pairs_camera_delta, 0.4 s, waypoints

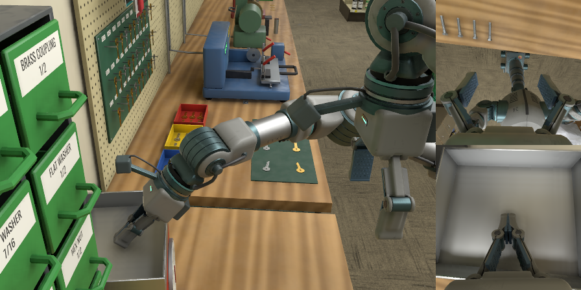R -168 165 796, -67 70 24, -18 -47 86, 0. L 176 70 512, 0 87 49, 0 -49 87, 96. Camera 755, 0 -87 -49

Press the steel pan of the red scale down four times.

R: position x=+0 y=-9 z=-5 rotation rx=+0.5 ry=+1.1 rz=-2.0 | L: position x=-4 y=+0 z=+1 rotation rx=-0.1 ry=+0.0 rz=-0.1
